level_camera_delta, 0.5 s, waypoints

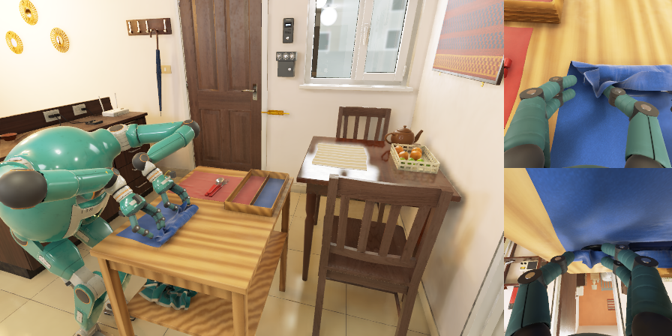R -343 563 792, 63 75 -21, 31 1 95, 39, tips 0 -29 146, 12 27 147, -12 27 147. L -286 565 952, 64 74 -20, -31 1 -95, 37, tips 0 29 145, 12 -24 146, -12 -27 146. Base. Camera 1356, 0 39 92, 100 1 0

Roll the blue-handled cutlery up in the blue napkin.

R481500499500500503501t500500499i500501500m500501500 L486502511501500503503t500501500i500496501m500498501
